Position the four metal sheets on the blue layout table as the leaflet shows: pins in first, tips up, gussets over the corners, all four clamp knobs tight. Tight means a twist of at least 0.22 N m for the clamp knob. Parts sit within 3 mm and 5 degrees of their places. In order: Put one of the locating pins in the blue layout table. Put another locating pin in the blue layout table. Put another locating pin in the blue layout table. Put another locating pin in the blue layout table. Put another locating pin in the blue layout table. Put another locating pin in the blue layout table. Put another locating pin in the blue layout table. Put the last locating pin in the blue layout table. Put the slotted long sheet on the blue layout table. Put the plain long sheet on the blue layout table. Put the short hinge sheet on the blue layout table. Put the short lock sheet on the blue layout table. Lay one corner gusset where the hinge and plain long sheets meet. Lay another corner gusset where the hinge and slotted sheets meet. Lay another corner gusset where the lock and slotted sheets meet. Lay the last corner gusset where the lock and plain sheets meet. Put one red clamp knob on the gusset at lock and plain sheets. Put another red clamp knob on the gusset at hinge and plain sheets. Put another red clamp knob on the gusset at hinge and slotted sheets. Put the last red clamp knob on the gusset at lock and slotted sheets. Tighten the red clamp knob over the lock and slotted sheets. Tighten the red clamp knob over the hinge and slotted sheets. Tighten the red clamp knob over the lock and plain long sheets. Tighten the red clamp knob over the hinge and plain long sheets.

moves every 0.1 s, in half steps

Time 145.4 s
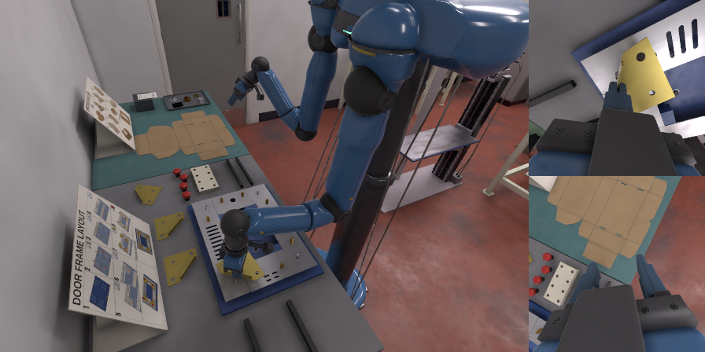C540 R468649558449581531552500586060e548655509 L487698366500600499528501596003e559655398

L563498552500590500500
L563500552501592498500
L561500551501592498500
L561498551501590498500
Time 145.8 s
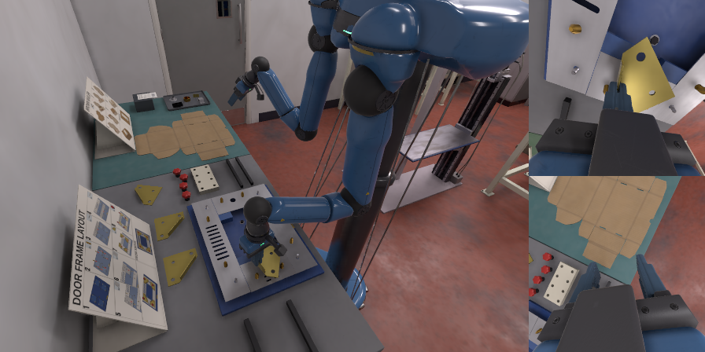C540 R468649558449581531552500586060e548655509 L501698378500600499584501554003e576654404

L563498552501590498500
L561500551501590498500
L555502546502582501500
L548502540502570501500
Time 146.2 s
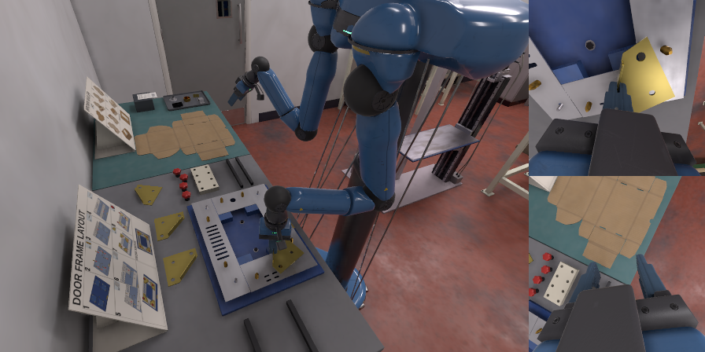C540 R468649558449581531552500586060e548655509 L514699389499600499599501490003e592649405

L535506527501550498500
L521510515501528498500
L509508508500512500500
hold
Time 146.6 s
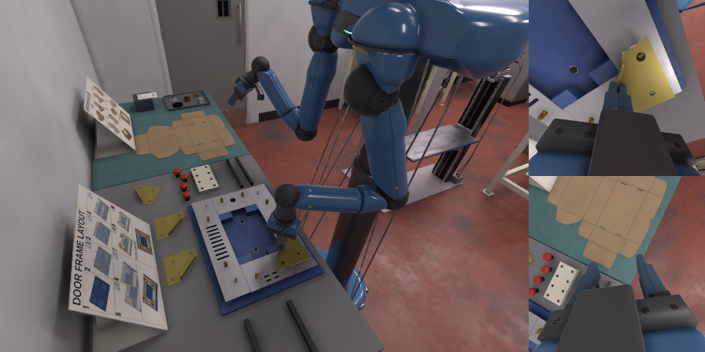C540 R469648558449581531552500586060e548655509 L520701393499600500593501464003e599646403

hold
hold
L500498500500500497500
hold
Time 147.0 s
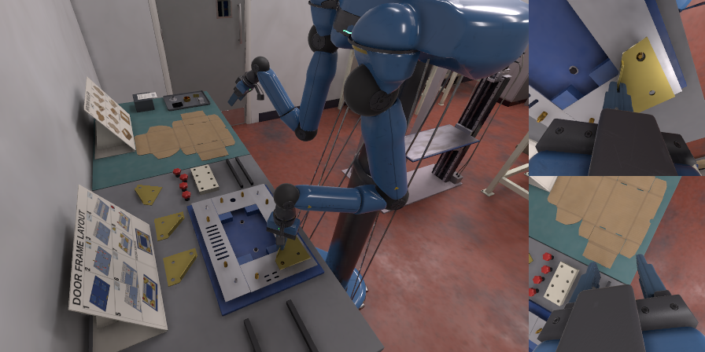C540 R469648558449581531552500586060e548655509 L519701393500600500593500464003e599646403

L497498500500498497500
L498502499
L500508500498500499500
L502510501
